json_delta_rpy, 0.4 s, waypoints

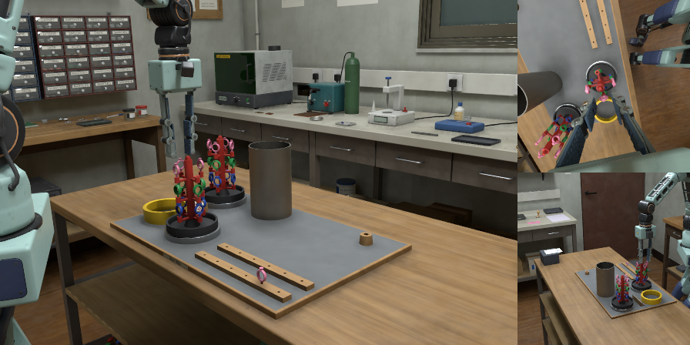R 358 298 207, -1 0 -100, -91 -42 1, 35. Base. Camera 215 -782 429, 27 93 -26, 96 -29 -3

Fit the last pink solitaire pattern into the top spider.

{"arm": {"position": {"x": 17.5, "y": -69.2, "z": 15.0}, "rotation": {"roll": 0.1, "pitch": -0.2, "yaw": 11.0}, "grip": 0.21}, "base": {"forward": -0.1, "left": 0.0, "turn_left": 0.0}}
